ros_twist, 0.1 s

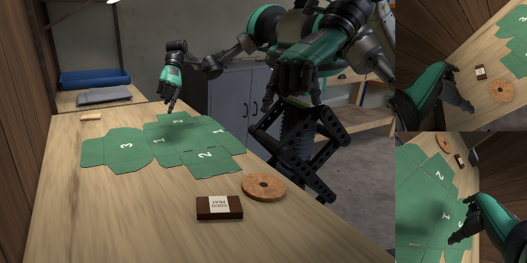R 541 -20 959, 35 -2 -94, 14 99 4, 72, tips 15 -12 123, 15 106 124, 6 44 74, -10 40 66, -21 39 59. L 410 448 1091, 0 0 -100, -100 0 0, 72, tips 15 12 123, 15 -106 124, 6 -44 74, -10 -40 66, -21 -39 59. Base. Camera 740 833 1241, -31 -86 -40, -94 34 -1

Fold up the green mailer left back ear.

right_twist: {linear: {x: -0.148, y: -0.033, z: -0.024}, angular: {x: 0.06, y: 0.71, z: 0.14}}
right_gripper: {position: 0.072}
right_thumb: {thumb_x: 0.000, thumb_y: 0.000, thumb_z: 0.000}
right_index: {index_x: 0.000, index_y: 0.000, index_z: 0.000}
right_middle: {middle_x: 0.000, middle_y: 0.000, middle_z: 0.000}
right_ring: {ring_x: 0.000, ring_y: 0.000, ring_z: 0.000}
right_little: {little_x: 0.000, little_y: 0.000, little_z: 0.000}
left_twist: {linear: {x: 0.000, y: 0.000, z: 0.000}, angular: {x: 0.00, y: 0.00, z: 0.00}}
left_gripper: {position: 0.072}
left_thumb: {thumb_x: 0.000, thumb_y: 0.000, thumb_z: 0.000}
left_index: {index_x: 0.000, index_y: 0.000, index_z: 0.000}
left_middle: {middle_x: 0.000, middle_y: 0.000, middle_z: 0.000}
left_ring: {ring_x: 0.000, ring_y: 0.000, ring_z: 0.000}
left_little: {little_x: 0.000, little_y: 0.000, little_z: 0.000}
cmd_vel: {linear: {x: 0.000, y: 0.000}, angular: {z: 0.00}}
